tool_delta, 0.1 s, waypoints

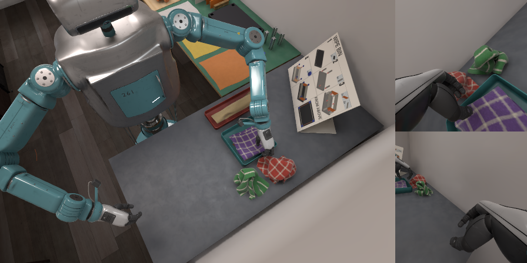R -281 859 89, 31 90 29, 80 -9 -59, 17, tips 15 25 124, 15 69 125, 7 43 75. L 250 940 365, 0 100 1, -48 -1 88, 33, tips 15 -23 124, 21 -71 125, 4 -71 125. Base. Camera 1781, -4 90 44, 100 5 0

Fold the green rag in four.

R501500500500500500501t500500500i500500500m500500500 L501503468500500500506t500503500i500497500m500497500 B501500500
